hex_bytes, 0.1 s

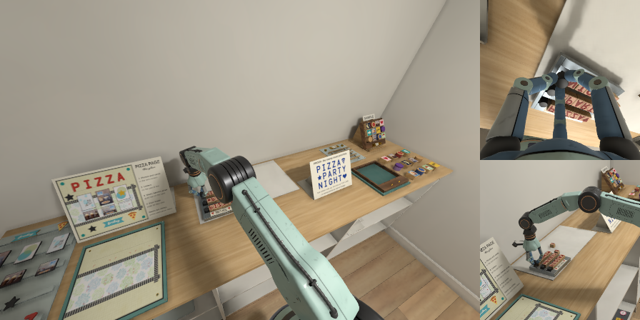R -211 671 566, 3 100 2, 94 -3 35, 16, tips 0 -12 146, 16 8 147, -15 9 146. Base. Camera 736, 0 62 79, 100 0 0

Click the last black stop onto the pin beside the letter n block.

80180081D800800800FE4800800800800800800800800800800800800
